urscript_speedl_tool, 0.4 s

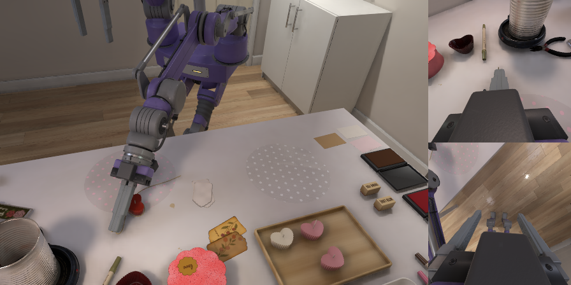R -304 311 815, 0 100 0, -90 0 44, 80. L -186 562 387, -23 60 -77, -96 0 28, 0. Camera 583, 3 64 77, 100 -5 0

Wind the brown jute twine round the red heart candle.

speedl(in_tool([0.000, 0.000, 0.000, 0.00, 0.00, 0.00]), a=5) # right
rq_move(0) # right
speedl(in_tool([-0.043, -0.132, -0.059, 0.00, 0.00, 0.00]), a=5) # left
rq_move(255) # left
